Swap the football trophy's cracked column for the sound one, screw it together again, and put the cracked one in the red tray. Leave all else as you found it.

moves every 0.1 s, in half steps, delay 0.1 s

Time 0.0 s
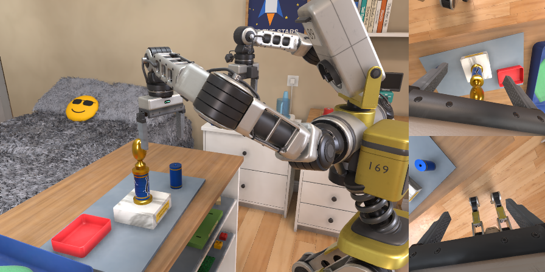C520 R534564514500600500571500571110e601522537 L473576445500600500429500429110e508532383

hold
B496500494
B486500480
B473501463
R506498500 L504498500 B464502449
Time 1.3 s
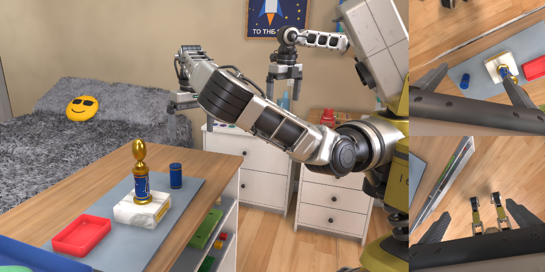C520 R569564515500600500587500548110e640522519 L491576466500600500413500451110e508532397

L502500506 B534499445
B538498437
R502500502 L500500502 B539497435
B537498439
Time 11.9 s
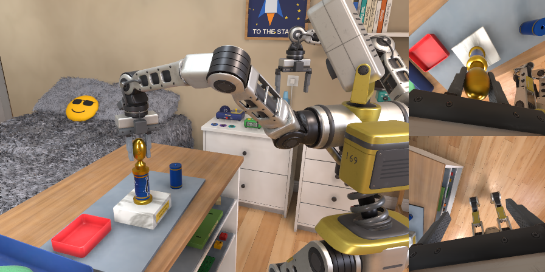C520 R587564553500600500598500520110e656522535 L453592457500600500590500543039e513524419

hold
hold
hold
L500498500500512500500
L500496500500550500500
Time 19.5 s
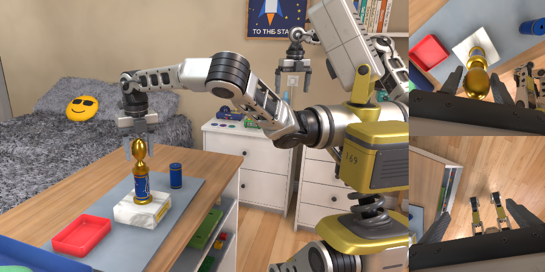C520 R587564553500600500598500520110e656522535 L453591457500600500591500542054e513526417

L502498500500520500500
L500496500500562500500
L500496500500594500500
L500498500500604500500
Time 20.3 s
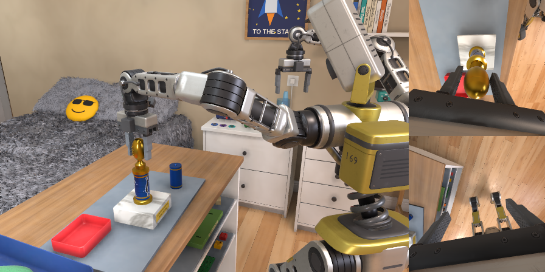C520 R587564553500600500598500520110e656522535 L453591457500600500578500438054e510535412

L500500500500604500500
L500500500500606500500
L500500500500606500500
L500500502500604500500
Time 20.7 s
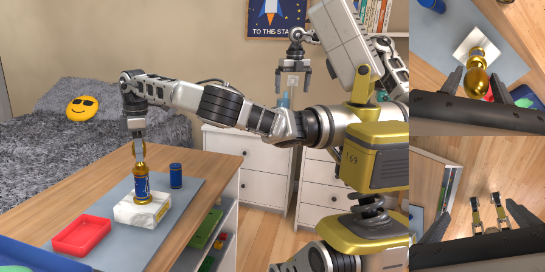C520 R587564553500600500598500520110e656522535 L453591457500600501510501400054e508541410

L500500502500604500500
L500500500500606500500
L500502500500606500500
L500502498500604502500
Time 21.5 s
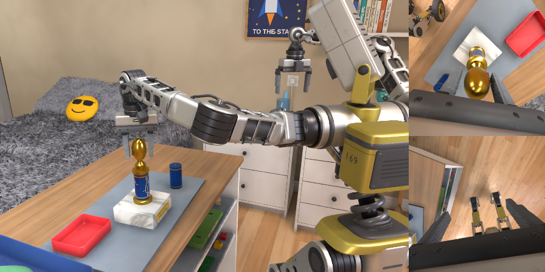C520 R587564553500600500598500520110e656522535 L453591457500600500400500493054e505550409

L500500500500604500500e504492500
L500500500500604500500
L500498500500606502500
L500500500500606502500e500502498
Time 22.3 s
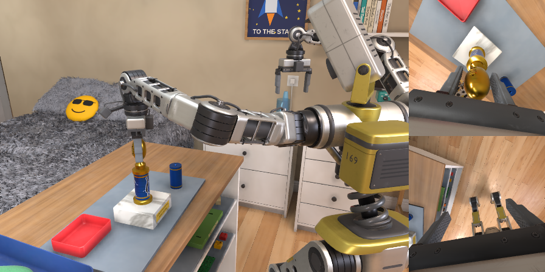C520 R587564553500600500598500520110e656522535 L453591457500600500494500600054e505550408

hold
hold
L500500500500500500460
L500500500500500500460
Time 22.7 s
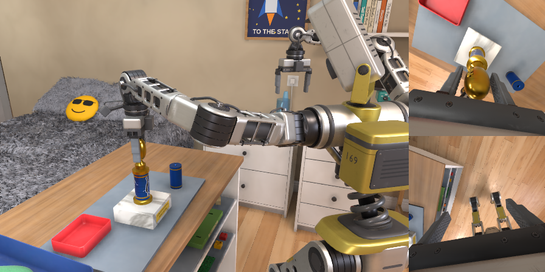C520 R587564553500600500598500520110e656522535 L453591457500600500506500600046e505551408

L500500500500498500460
L500500500500498500490
L500500500500480500490
L500500500500438500490
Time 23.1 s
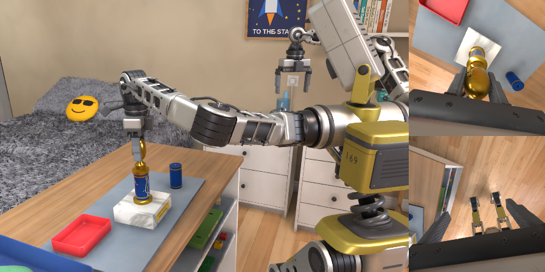C520 R587564553500600500598500520110e656522535 L453591457500600500499500600039e505551408

L500500500500406500500
L500500500500396500500
L500500500500396500500
L500500500500396500500
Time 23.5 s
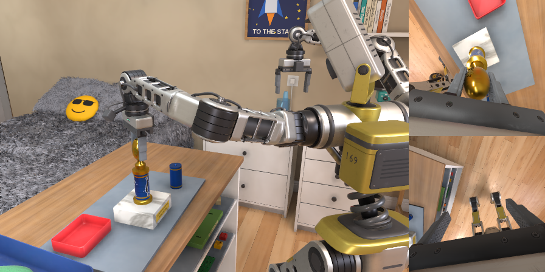C520 R587564553500600500598500520110e656522535 L453591457500600500431500573039e506548409

L500500498500394500500e508476504
L500500498500394500500
L500500498500394500500
L500500498500394500500
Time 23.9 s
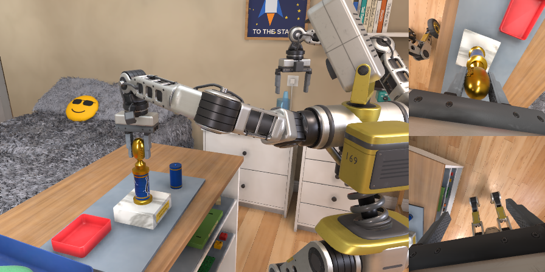C520 R587564553500600500598500520110e656522535 L453591457500600500401500512039e507544409

L500500498500394500500
L500500498500394500500
L500500498500396500500e510470510
L502500498500396500500
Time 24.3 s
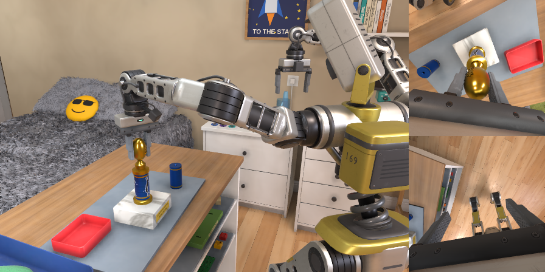C520 R587564553500600500598500520110e656522535 L453591457500600500423500437039e508540410

L502500498500394500500
L502500498500394498500
L502500498500394498500
L502500498500394500500e511466518
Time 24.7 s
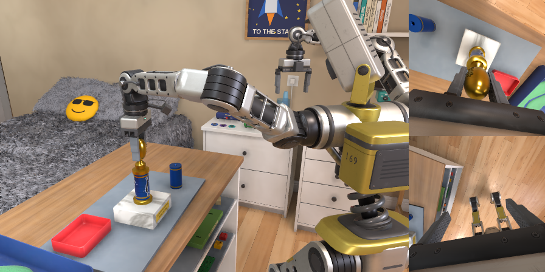C520 R587564553500600500598500520110e656522535 L453591457500600500502500400039e511532414

L502500500500394500500
L502500500500396500500e504488508
L502500500500396500500e500504496
L502498500500394500500e500500500
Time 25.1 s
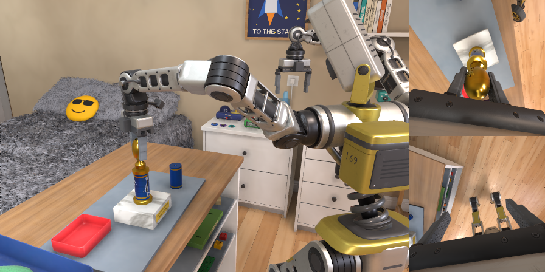C520 R587564553500600500598500520110e656522535 L453591457500600500565500424039e512528416

L502498500500394500500e500500500
L502496500500394500500e498506496
L502496500500396500500e500500500
L502494500500396500500
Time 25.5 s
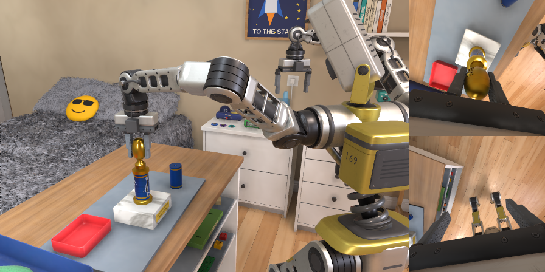C520 R587564553500600500598500520110e656522535 L453591457500600500600500504039e512528416

L500494500500414500500
L500494500500456500500
L500494500500488500500
hold
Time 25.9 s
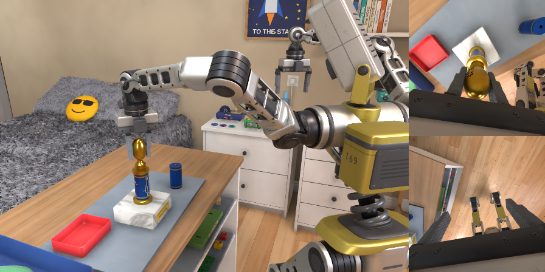C520 R587564553500600500598500520110e656522535 L453591457500600500591500542039e513526418

hold
L500500500
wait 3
L500500500500500500515
hold
hold
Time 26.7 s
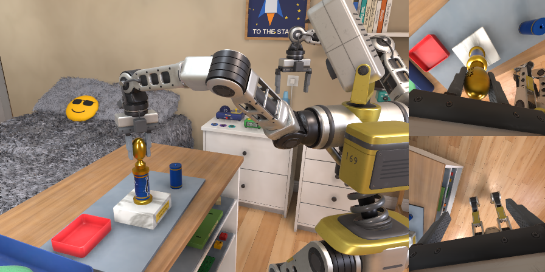C520 R587564553500600500598500520110e656522535 L453591457500600500591500542050e513526418

L502500500
L502500500500514500500
L500498500500554500500
L500496500500588500500
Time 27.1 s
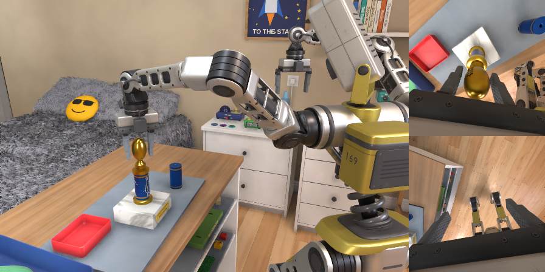C520 R587564553500600500598500520110e656522535 L453591457500600500592500539054e513526417

L500498500500602500500
L500500500500606500500
L500502500500606500500
L500500500500604500500
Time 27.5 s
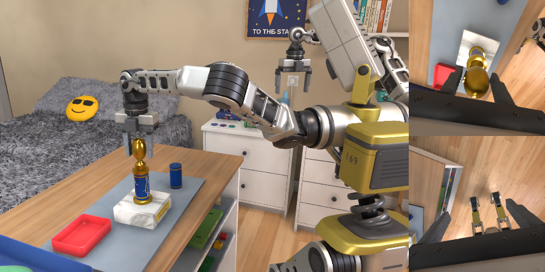C520 R587564553500600500598500520110e656522535 L453591457500600500591500458054e510534412

L500500500500604500500
L500500500500606500500
L500502500500606500500
L500502500500604500500
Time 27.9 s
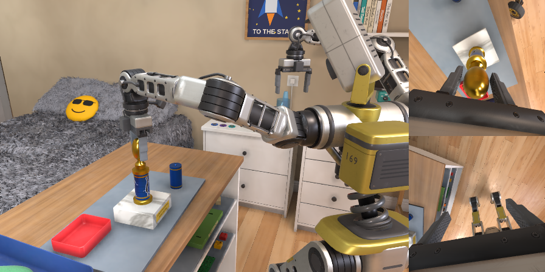C520 R587564553500600500598500520110e656522535 L453591457500600501542501409054e509539410

L500502500498604500500
L500500500498606500500
L500500500500606500500
L500500500500604500500
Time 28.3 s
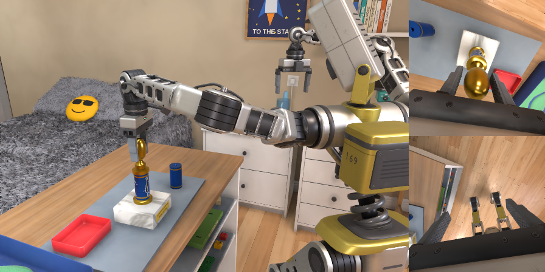C520 R587564553500600500598500520110e656522535 L453591457500600500465500406054e507544409

L500502500500604500500
L500502502500606500500
L500500500500606500500
L500500500500606500500
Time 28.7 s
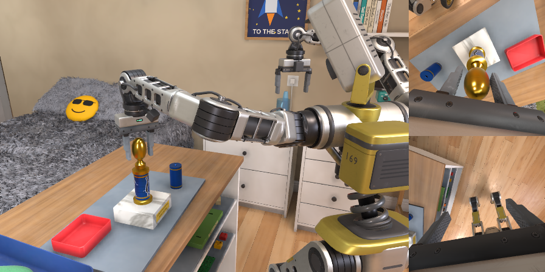C520 R587564553500600500598500520110e656522535 L453591457500600500405500470054e505550409

L500500500500604500500
L500502500500604500500e502494500
L500502500500606500500
L500500500500606502500e500500500
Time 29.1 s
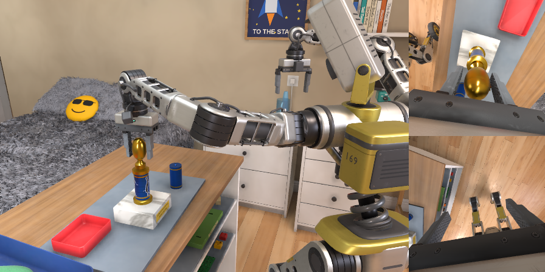C520 R587564553500600500598500520110e656522535 L453591457500600500407500538054e505551409

L500500500500604500500
L500500500500604500500e502496500
L500500500500606500500e504492500
L500500500500592500500
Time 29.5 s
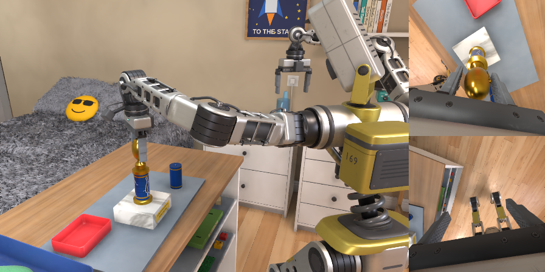C520 R587564553500600500598500520110e656522535 L453591457500600500463500593054e505551409

L500500500500552500500
hold
L500500500500502500500
L500500500500500500460
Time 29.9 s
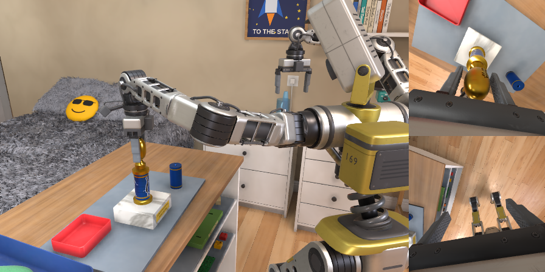C520 R587564553500600500598500520110e656522535 L453591457500600500505500600054e505551409

L500500500500500500460
L500500500500500500460
L500500500500500500490
L500500500500486500490
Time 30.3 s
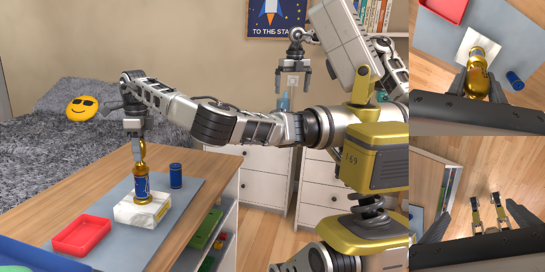C520 R587564553500600500598500520110e656522535 L453591457500600500506500600038e505551409

L500500500500446500490
L500500500500410500500
L500500500500396500500
L500500500500396500500
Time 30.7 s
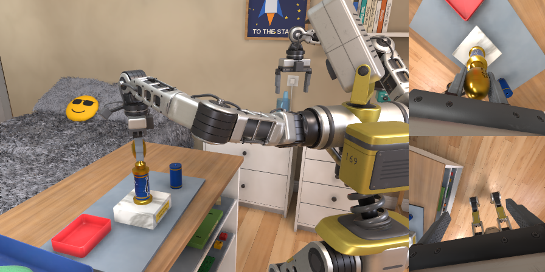C520 R587564553500600500598500520110e656522535 L453591457500600500459500591038e505549409

L500500500500396500500
L500500498500394500500
L500500498500394500500
L500500498500394500500e508474504
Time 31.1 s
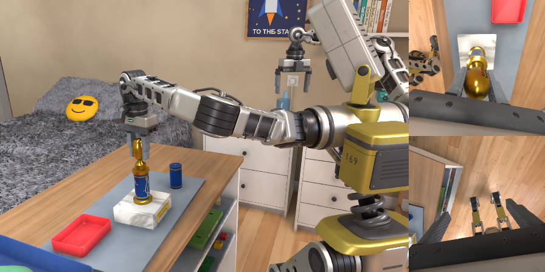C520 R587564553500600500598500520110e656522535 L453591457500600500406500535038e507545409

L500500498500394500500
L500500498500394500500
L500500498500396500500
L500500498500396500500
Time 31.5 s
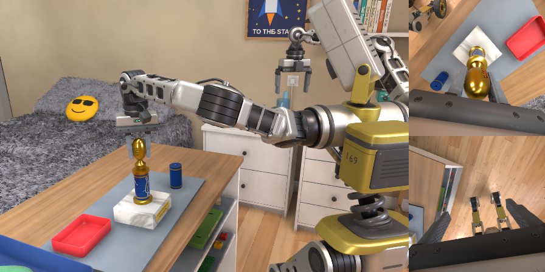C520 R587564553500600500598500520110e656522535 L453591457500600501406500466038e508541410

L502500498498394500500e510468512
L502500498498394498500
L502500498500394498500
L502500498500394500500
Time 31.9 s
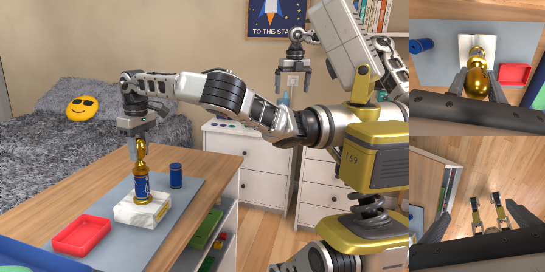C520 R587564553500600500598500520110e656522535 L453591457500600500468500405038e510533413

L502500500500394500500e513466520
L502500500500394500500e506480512
L502500500500396500500
L502500500500396500500e502496502
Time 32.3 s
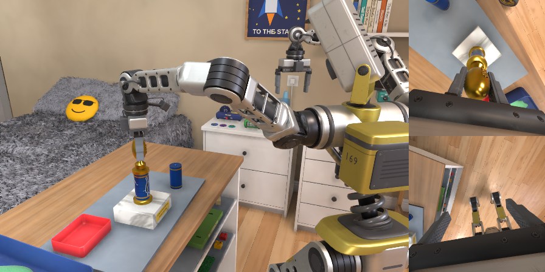C520 R587564553500600500598500520110e656522535 L453591457500600500537500407038e512529415

L502498500500394500500e498506496
L502498500500394500500e500504498
L502496500500396500500e500504498
L500496500500396500500
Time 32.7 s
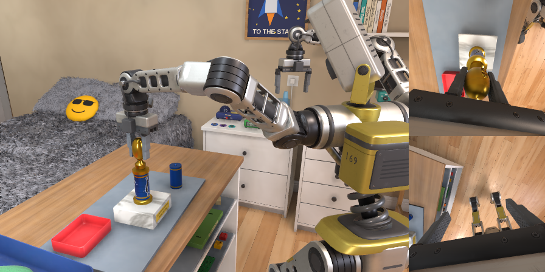C520 R587564553500600500598500520110e656522535 L453591457500600500592500462038e512529416

L500494500500394500500
L500494500500406500500
L500494500500448500500
L500494500500484500500
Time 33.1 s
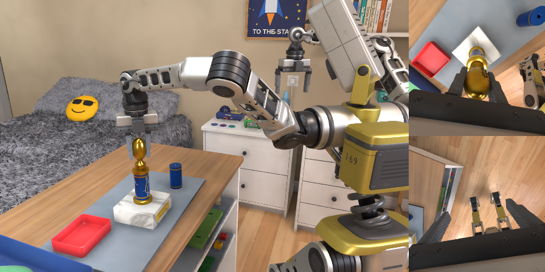C520 R587564553500600500598500520110e656522535 L453591457500600500593500536038e513525418

hold
hold
L500500500
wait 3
L500500500500500500516
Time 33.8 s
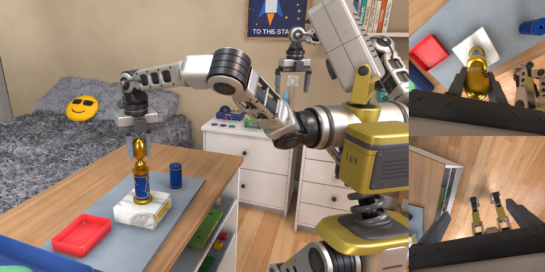C520 R587564553500600500598500520110e656522535 L453591457500600500591500542038e513525419

hold
hold
L502500500
L502500500500508500500
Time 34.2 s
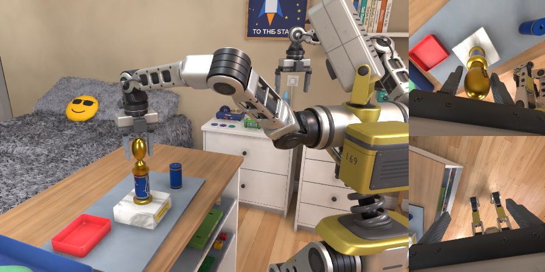C520 R587564553500600500598500520110e656522535 L453591457500600500591500542054e513525419

L500498500500544500500
L500496500500584500500
L498498500500602500500
L500500500500606500500
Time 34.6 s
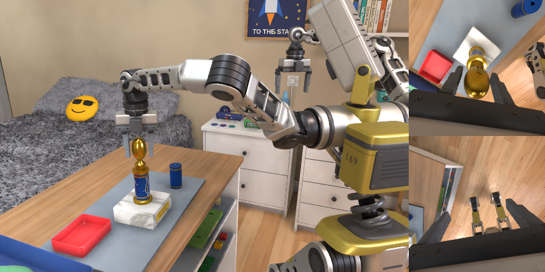C520 R587564553500600500598500520110e656522535 L453590457500600500600500501054e513527416

L500500500500606500500
L500500500500604500500
L500500500500604500500
L500502502500606500500
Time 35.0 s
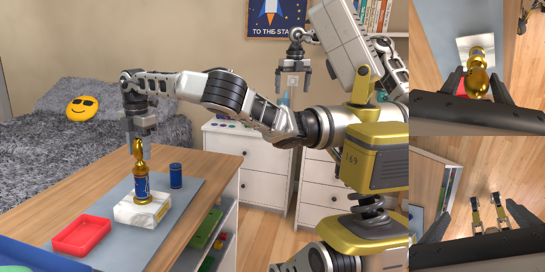C520 R587564553500600500598500520110e656522535 L453590457500600501570501429054e510535412

L500500500500606500500
L500500500500604500500
L500500500498604500500
L500502500498606500500
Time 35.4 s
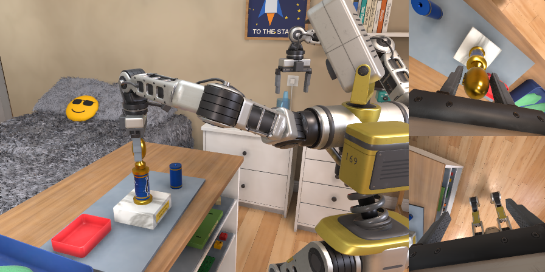C520 R587564553500600500598500520110e656522535 L453590457500600500488500401054e508542410

L500502500500606500500
L500500500500604500500
L500500500500604500500
L500500500500606500500
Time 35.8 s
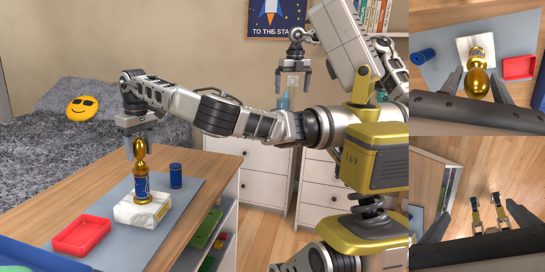C520 R587564553500600500598500520110e656522535 L453591457500600500427500432054e506546409

L500502500500606500500
L500502500500604500500
L500500500500604500500
L500500500500606500500e498504500
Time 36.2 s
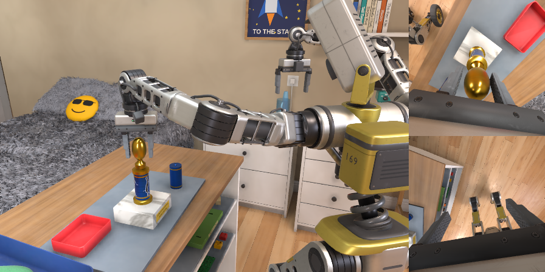C520 R587564553500600500598500520110e656522535 L453591457500600500400500505054e505550409

L500500500500606500500e506486500
L500500500500604502500
L500500500500604502500
L500500500500606500500e500502500
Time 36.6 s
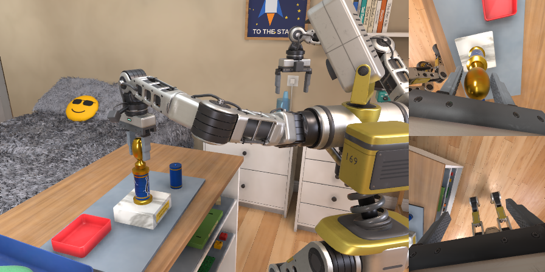C520 R587564553500600500598500520110e656522535 L453591457500600500434500575054e505550409

L500500500500606500500e502490502
L500500500500598500500
L500500500500560500500
L500502500500522500500
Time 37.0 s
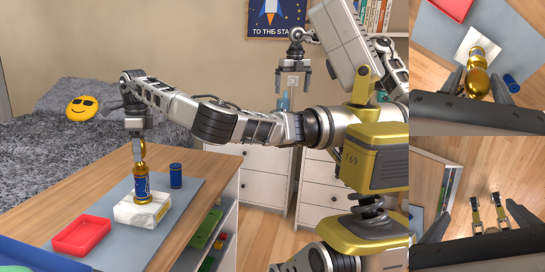C520 R587564553500600500598500520110e656522535 L453591457500600500504500600054e505551409

L500500500
L500500500500500500460
L500500500500498500460
L500500500500498500460
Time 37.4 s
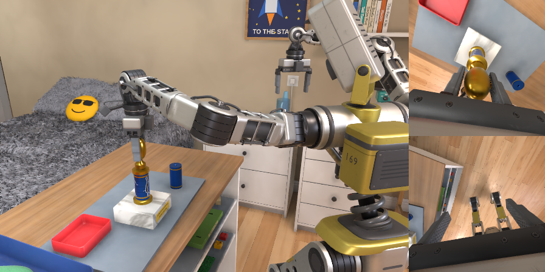C520 R587564553500600500598500520110e656522535 L453591457500600500506500600040e505551409

L500500500500500500490
L500500500500492500490
L500500500500456500490
L500500500500416500500
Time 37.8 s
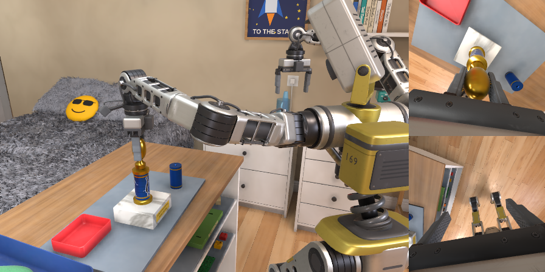C520 R587564553500600500598500520110e656522535 L453591457500600500498500600040e505551409

L500500500500398500500
L500500500500394500500
L500500500500394500500
L500500498500396500500
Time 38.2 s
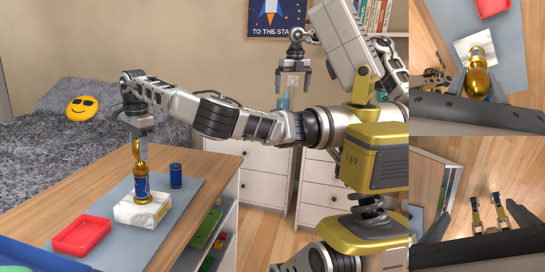C520 R587564553500600500598500520110e656522535 L453591457500600500430500571040e506548409

L500500498500396500500
L500500498500394500500e508472506
L500500500500394500500
L500500498500394500500
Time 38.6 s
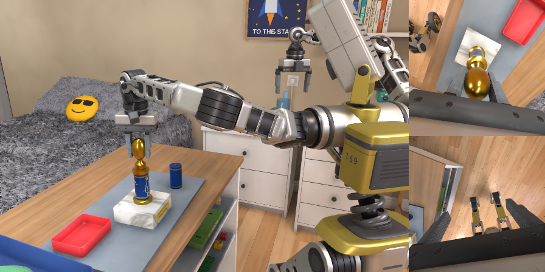C520 R587564553500600500598500520110e656522535 L453591457500600500401500490040e508541410

L500500498500394498500
L500500498500394498500
L502500498500394500500
L502500500500396500500e510468514
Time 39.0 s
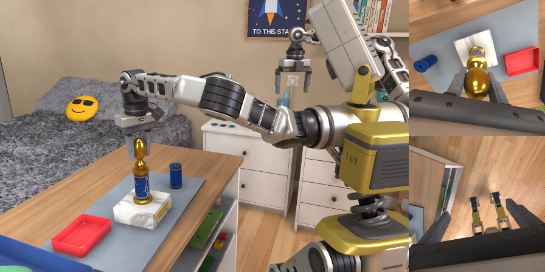C520 R587564553500600500598500520110e656522535 L453591457500600500431500428040e509538411

L502500500500396498500
L502500500500394498500
L502500498500394500500
L502500500500394500500e506486508
